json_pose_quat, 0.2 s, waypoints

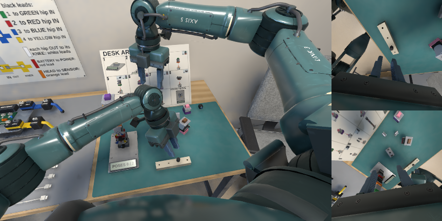R 504 -217 260, 1 0 -100, -81 -59 -1, 54. L 318 -196 112, -34 -20 -92, 53 -85 -1, 24. Base. Head -30 45. Camera 100 -41 562, 61 -35 -71, -50 -87 0
{"right": {"position": [0.504, -0.217, 0.260], "rotation": [0.002, -0.892, 0.452, -0.002], "gripper": 0.054}, "left": {"position": [0.318, -0.196, 0.112], "rotation": [0.051, 0.941, 0.272, -0.196], "gripper": 0.024}, "base": [0.000, 0.000, 0.000], "head": [-0.523, 0.786]}

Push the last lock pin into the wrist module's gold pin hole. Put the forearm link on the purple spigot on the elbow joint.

{"right": {"position": [0.508, -0.268, 0.222], "rotation": [0.003, -0.842, 0.540, -0.003]}, "left": {"position": [0.315, -0.212, 0.085], "rotation": [0.095, 0.903, 0.320, -0.270]}, "head": [-0.520, 0.786]}
